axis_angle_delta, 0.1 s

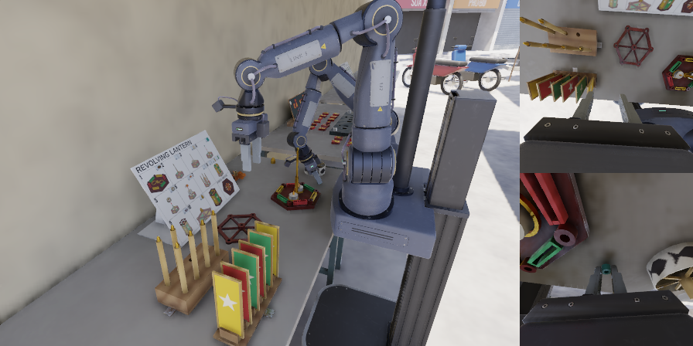R 296 -212 844, -42 -24 -88, 49 -87 0, 17. L 342 348 1148, 0 0 -100, -1 -100 0, 46. Base. Camera 8 988 1460, 40 -81 -43, -90 -43 -2

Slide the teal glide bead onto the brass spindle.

right position: 0.1 0.3 3.3; rotation: 0.01 -0.57 0.82 0.1; gripper: 0.0
left position: 0.0 0.0 0.0; rotation: -0.87 -0.49 -0.02 0.1
base: 0.0 0.0 0.0
